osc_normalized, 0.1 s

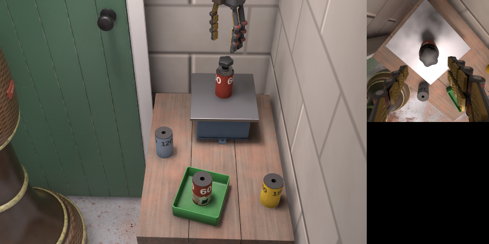R 837 34 332, 1 0 -100, 64 -77 1, 70. Camera 641 -971 976, 5 72 -69, 100 -8 -1

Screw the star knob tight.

[-0.088, -0.007, 0.093, 0.000, 0.000, 0.000, -0.07]
